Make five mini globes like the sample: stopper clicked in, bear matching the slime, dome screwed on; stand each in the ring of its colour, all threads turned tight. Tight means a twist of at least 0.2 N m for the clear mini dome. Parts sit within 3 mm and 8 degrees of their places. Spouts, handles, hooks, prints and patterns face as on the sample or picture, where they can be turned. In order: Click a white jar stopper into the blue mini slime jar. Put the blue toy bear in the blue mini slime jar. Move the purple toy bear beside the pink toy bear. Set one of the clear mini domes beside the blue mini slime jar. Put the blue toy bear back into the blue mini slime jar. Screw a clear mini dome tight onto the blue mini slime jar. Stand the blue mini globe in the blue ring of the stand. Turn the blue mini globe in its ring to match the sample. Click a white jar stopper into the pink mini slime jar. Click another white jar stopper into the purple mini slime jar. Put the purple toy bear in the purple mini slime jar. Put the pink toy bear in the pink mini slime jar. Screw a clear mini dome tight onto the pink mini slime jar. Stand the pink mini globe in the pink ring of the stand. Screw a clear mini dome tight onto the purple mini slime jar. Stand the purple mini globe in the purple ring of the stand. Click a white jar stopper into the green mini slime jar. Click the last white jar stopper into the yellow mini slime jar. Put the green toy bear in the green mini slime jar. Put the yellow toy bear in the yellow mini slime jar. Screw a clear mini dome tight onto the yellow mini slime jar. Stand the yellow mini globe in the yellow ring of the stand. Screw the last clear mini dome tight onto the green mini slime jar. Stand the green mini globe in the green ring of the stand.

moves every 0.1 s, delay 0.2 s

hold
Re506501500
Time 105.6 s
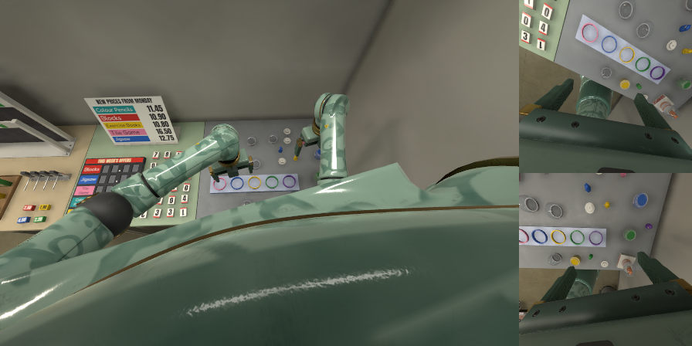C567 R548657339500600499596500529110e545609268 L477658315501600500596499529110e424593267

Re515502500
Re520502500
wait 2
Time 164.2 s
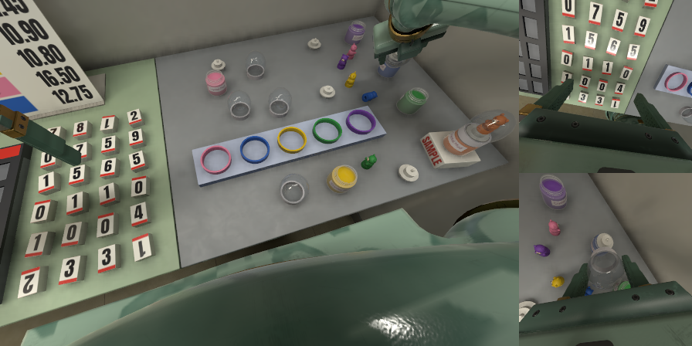C567 R583577359548576544587451489058e618533297 L421560276500600501596499529110e367530233

R500488520481478502500
R500491523480477502500
R501497528479476502500
R502501531479475502500
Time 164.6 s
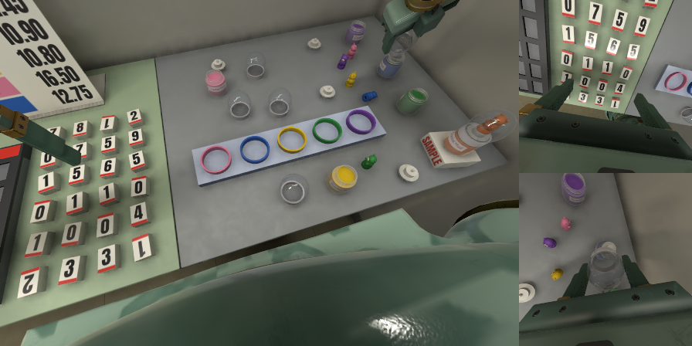C567 R584572366535586536587455522058e618530297 L421560276500600501596499529110e367530233

R502503533480475502500
R503504533480476502500
R503505530482478502500
R503507527484480501500
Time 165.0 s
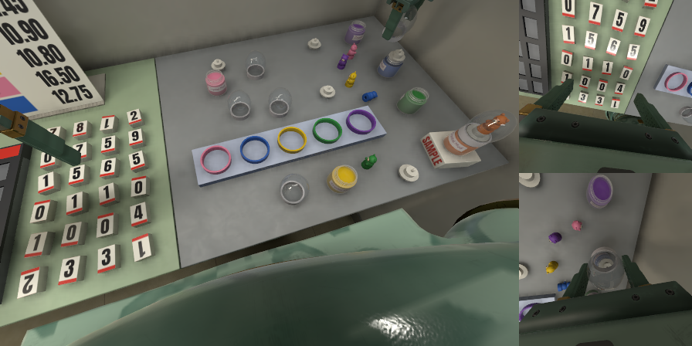C567 R584572377523595520576469557058e608530307 L421560276500600501596499529110e367530233

R502515519488485500500
R501525511493491500500
R502532505497495499500
R502535502
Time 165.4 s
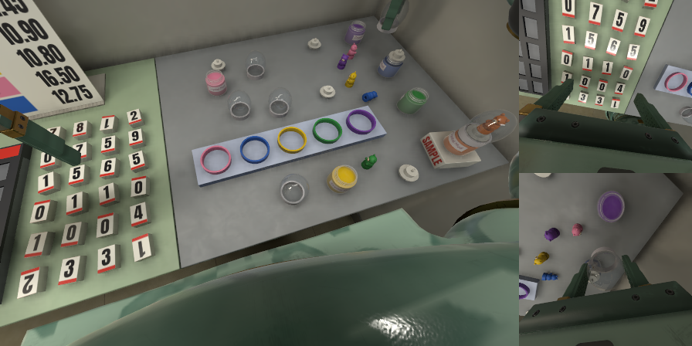C567 R585575389516599500555491583058e588530319 L421560276500600501596499529110e367530233

R500531500
R500524499
R501515499
R501508499
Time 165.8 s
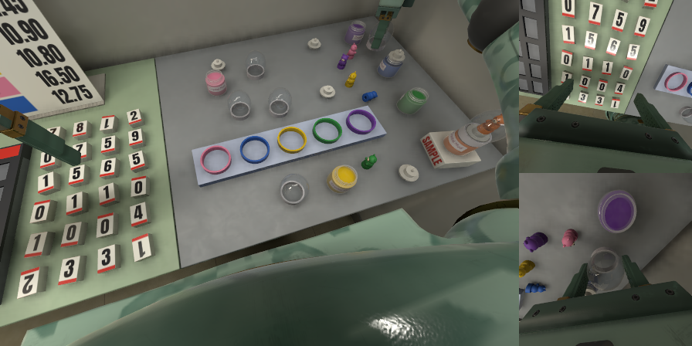C567 R585590391517599497550495587058e583536320 L421560276500600501596499529110e367530233

R500503500
hold
hold
hold
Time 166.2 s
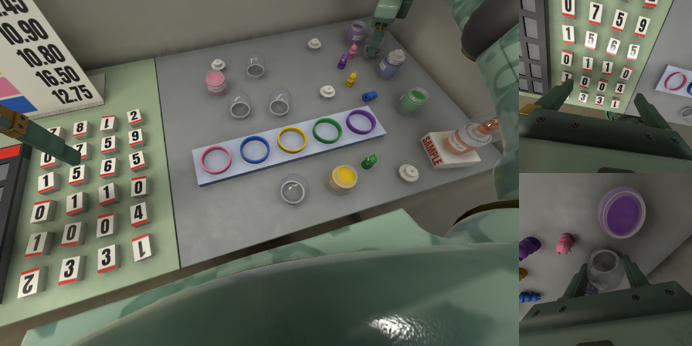C567 R586594391517599497550494587058e584538320 L421560276500600501596499529110e367530233

R500500500500500500520
hold
hold
hold
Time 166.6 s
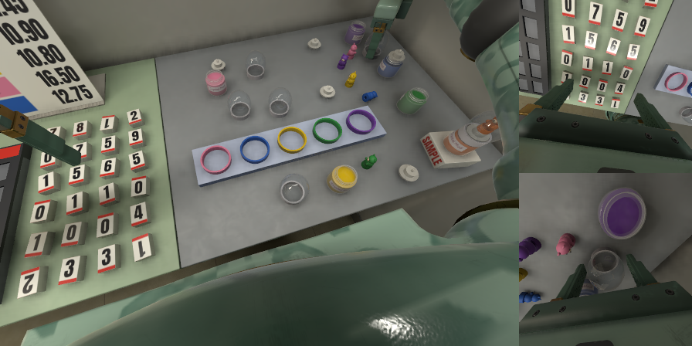C567 R585594391517599497550494587073e583538320 L421560276500600501596499529110e367530233

R500497499
R499494499
R499488500500500501500
R498481500500500502500
R498476500501500504500
